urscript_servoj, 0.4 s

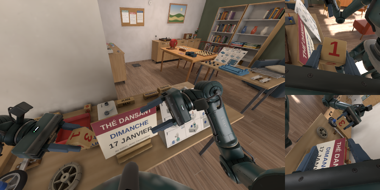R joints 27 25 -11 130 -78 91 -94, 310 -52 331, -17 91 -38, 37 42 83, 73. L joints 0 41 16 132 -62 89 -52, 287 167 298, -5 -94 -35, -99 8 -9, 47. Torso joints 424. Base. Camera 116 -9 585, 79 -8 -61, -10 -99 0
servoj([0.4756, 0.4389, -0.1907, 2.2628, -1.3636, 1.5862, -1.6359]) # right
rq_move(86) # right
servoj([-0.0038, 0.7223, 0.2708, 2.3054, -1.0907, 1.5474, -0.9112]) # left
rq_move(145) # left
set_torso([0.424])
set_base([0.000, 0.000, 0.0000])

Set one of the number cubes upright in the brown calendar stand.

servoj([0.7775, 0.2206, -0.4222, 2.0669, -1.4111, 1.6509, -1.8450]) # right
servoj([0.3075, 0.6484, -0.0082, 2.2297, -1.0396, 1.5078, -0.9004]) # left
rq_move(167) # left
set_base([0.000, 0.000, 0.0001])
